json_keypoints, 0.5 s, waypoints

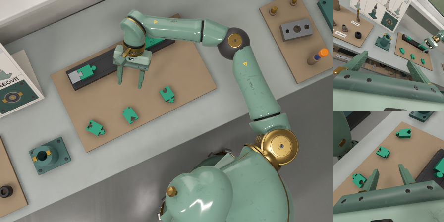R 581 -72 85, -38 56 -73, 82 57 1, 56. L 366 378 232, 76 -34 -55, -22 -94 27, 110. Base. Camera 308 -3 1363, 9 -7 -99, -68 -73 -1
{"right": {"points": [627.3, -139.7, 172.6, 550.3, -94.0, 84.3, 612.2, -50.6, 85.0]}, "left": {"points": [274.7, 418.2, 297.5, 352.5, 317.0, 249.3, 380.4, 438.9, 213.8]}, "base": [0.0, 0.0, 0.000]}

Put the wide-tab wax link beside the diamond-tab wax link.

{"right": {"points": [593.6, -48.0, 170.9, 514.9, -57.0, 73.2, 542.3, 13.5, 73.8]}, "left": {"points": [274.2, 418.3, 297.6, 351.9, 317.0, 249.4, 380.0, 438.9, 213.9]}, "base": [0.0, 0.1, 0.000]}
